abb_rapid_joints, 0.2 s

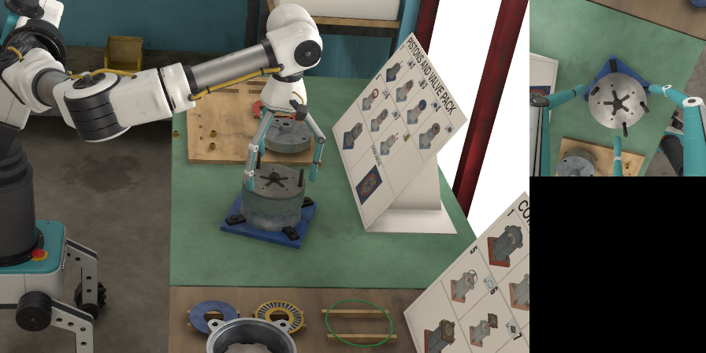R joints 144 65 -106 72 -81 109 22, 613 -472 112, 0 0 -100, -96 27 0, 134, tips 0 -73 199, 64 37 199, -63 37 200. Torso joints 121. Base. Camera 353 -1747 908, 16 83 -53, 99 -13 9
MoveAbsJ [144.4,65.0,-105.7,72.0,-81.4,109.5,22.3], vmax, fine, tool0;
g_MoveTo 133.7;
Set_thumb [0.0,-73.1,199.2];
Set_index [63.5,36.9,199.2];
Set_middle [-63.3,36.6,199.6];
Set_torso [120.7];
Set_base [0.0,0.0,0.0];

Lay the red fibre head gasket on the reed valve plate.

MoveAbsJ [146.3,60.0,-103.6,68.9,-79.8,113.6,24.4], vmax, fine, tool0;
g_MoveTo 133.3;
Set_thumb [0.0,-72.5,199.2];
Set_index [63.8,37.1,199.2];
Set_middle [-63.0,36.1,199.6];
Set_base [0.1,-0.2,0.0];
